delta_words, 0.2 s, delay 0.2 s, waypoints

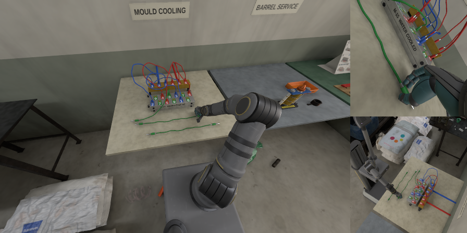R 172 664 540, 14 98 11, -41 -4 91, 21, tips 12 22 104, 20 56 105, 6 57 105. Base. Head -9 52. Camera 677, 0 78 62, 100 0 0

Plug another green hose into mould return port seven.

R down 7 tipaway 0 close 17t501504500i500495500m500495500 B500500500 E498498
